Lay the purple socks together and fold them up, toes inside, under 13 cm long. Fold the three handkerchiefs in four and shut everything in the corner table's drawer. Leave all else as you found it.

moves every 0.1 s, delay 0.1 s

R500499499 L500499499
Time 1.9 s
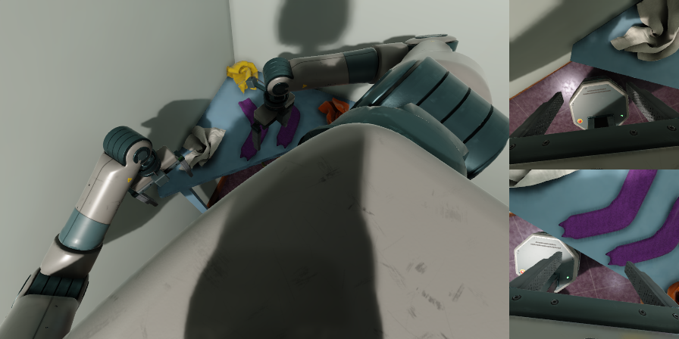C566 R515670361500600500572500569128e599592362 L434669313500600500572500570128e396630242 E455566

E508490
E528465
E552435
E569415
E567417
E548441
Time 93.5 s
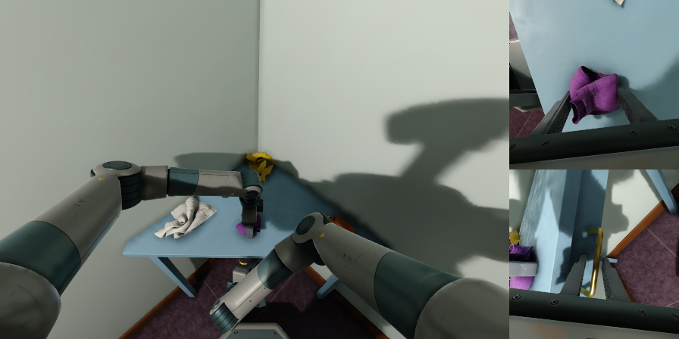C548 R503721330534561572498577436031e540629311 L496698356500600500503500600084e420602333 E500549

hold
R501500500500499500468
hold
hold
hold
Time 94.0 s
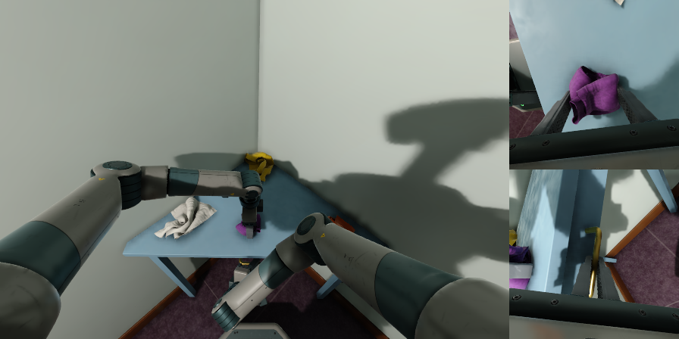C548 R503722330533562572499576435012e540629311 L496698356500600500503500600084e420602334 E500549

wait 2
R500496500
R500496497
R500496494
R500496490
R500496488
R500497486
hold
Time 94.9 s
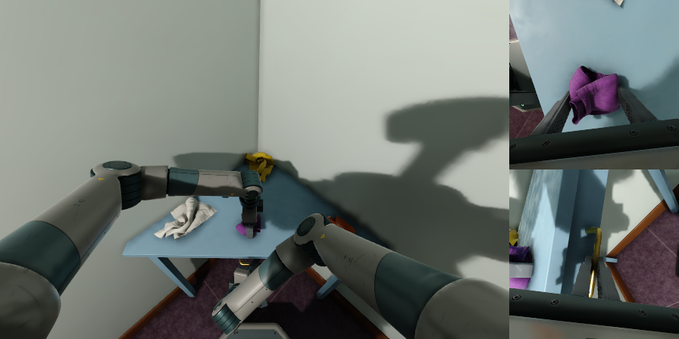C548 R503722328533561572499577436012e540630310 L496698355500600500503500600084e420602333 E500549

hold
hold
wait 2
R500498491499501500500
R500498489498501501500
R500499486496501501500
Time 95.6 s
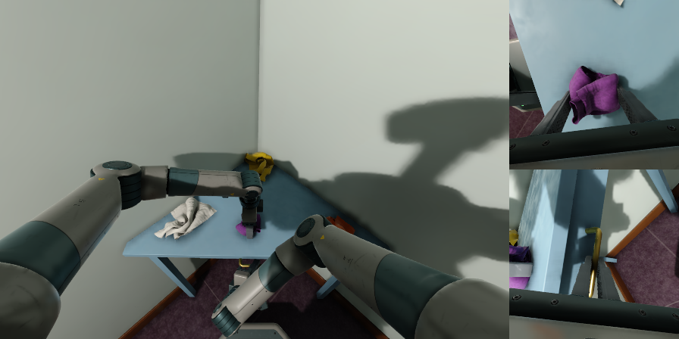C548 R503722327533561572499577436012e540630310 L496698355500600500503500600084e420602333 E500549

R500500484496501501500
R500500484496501500500
R500500484496501500500
hold
hold
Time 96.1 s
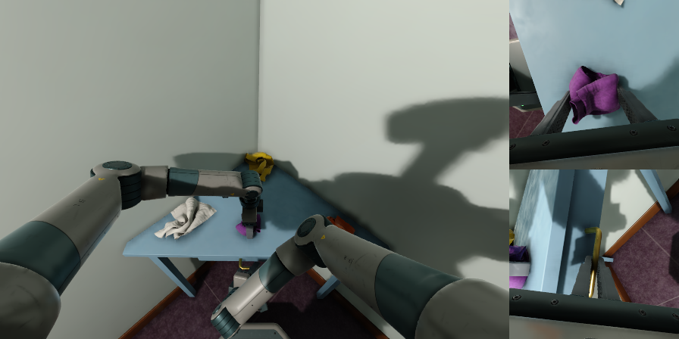C548 R503722324533564570499574433012e541630310 L496698355500600500503500600084e420602333 E500549

hold
R500500492
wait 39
R500500492498500501500
R500500490
R500500488496500501500
R500500485495501501500
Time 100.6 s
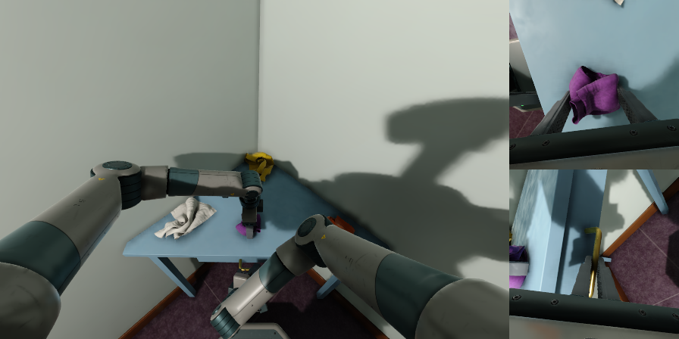C548 R503722323533565569499573432012e541630310 L496698355500600500503500600084e420602333 E500549

R500500482493501501500
R500500479492501501500
R500500477491501501500
R500500476490501501500
R499501474489501501500
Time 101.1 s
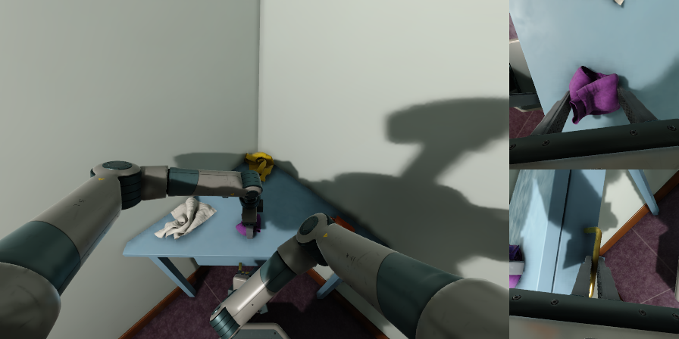C548 R503722319533570563499568426012e543629311 L496698355500600500503500600084e420602333 E500549

R499501473489501501500
R499501471488501501500
R499501470487501501500
R499501470487501501500
R499501470487501501500
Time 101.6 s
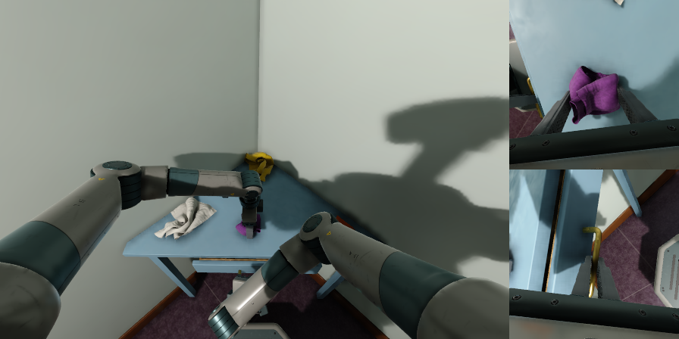C548 R503723311533578553498557418012e544629312 L496698355500600500503500600084e420602333 E500549

R499501470487501501500
R499501471487501501500
R499501472487501501500
R499501473488501501500
R499501474489501501500
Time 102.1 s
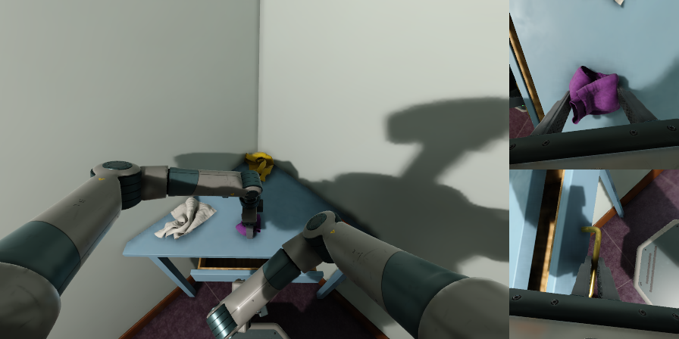C548 R502723302533585541498544410012e547629312 L496698355500600500503500600084e420602333 E500549

R499502476490501502500
R499502478491501502500
R499502480492501502500
R499502483493501501500
R499502486
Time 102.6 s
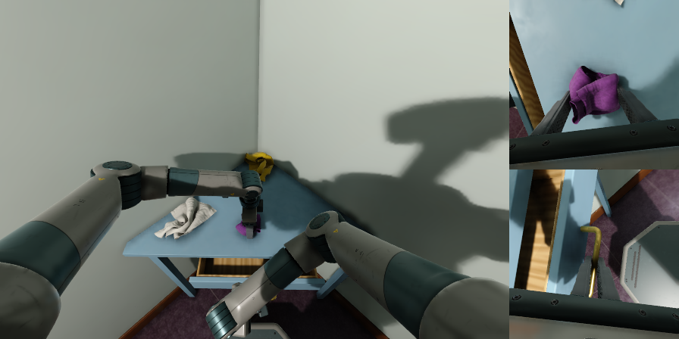C548 R502723297533589532498535406012e548629312 L496698355500600500503500600084e420602333 E500549

R499502489496501501500
L500499499
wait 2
R499502490497501502500
R499502487496501502500
R499502482494501502500
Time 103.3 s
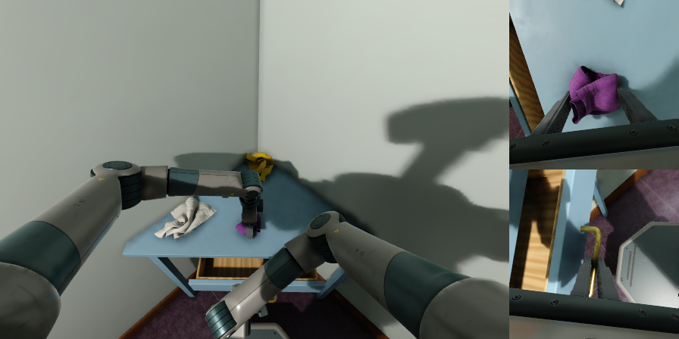C548 R502723295533590530498532405012e548629312 L496698356500600500503500600084e420602333 E500549

R499502478493501501500
R499502474492501501500
R499502471491501501500
R499502470491501501500
R499502472491501502500
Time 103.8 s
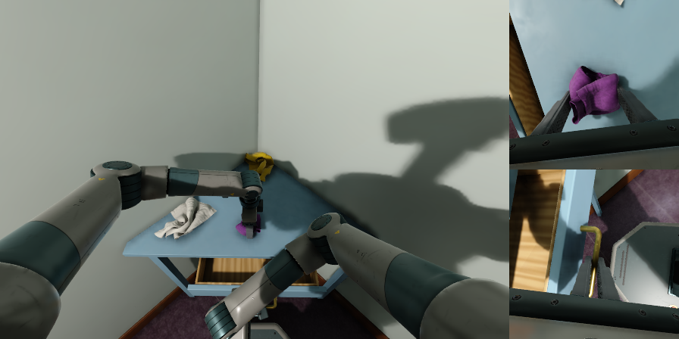C548 R502723289533592524498526403012e549630311 L496698356500600500503500600084e420602333 E500549

R499502476492501502500
R499502480
R499502485495501501500
hold
hold
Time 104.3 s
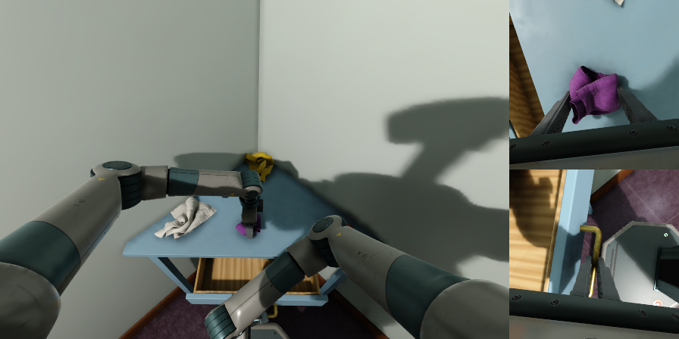C548 R502723284532593518498519402012e549631310 L496698356500600500503500600084e420602333 E500549

hold
R499501489
R499501486
R499501482
R499501482
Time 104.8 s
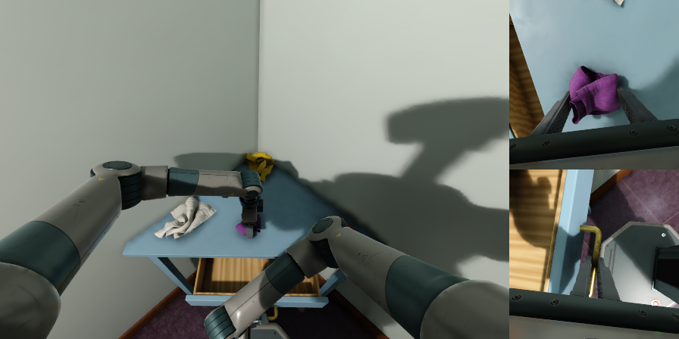C548 R502723282532593517498519402012e549632310 L496698355500600500503500600084e420602333 E500549

hold
R499501488
hold
hold
hold
R499501489
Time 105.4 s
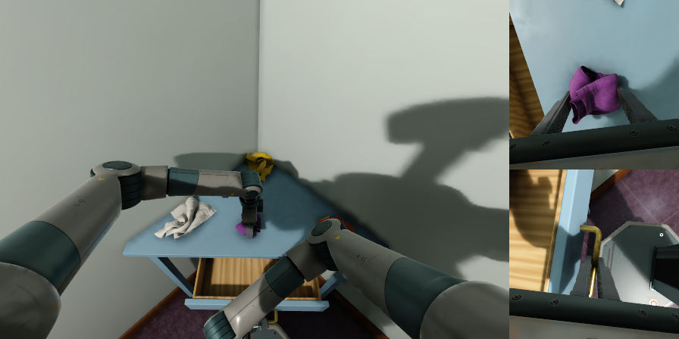C548 R502723280532593517498519402012e549633309 L496698356500600500503500600084e420602333 E500549

R499501486
R499501483
R499501482
hold
R499501488
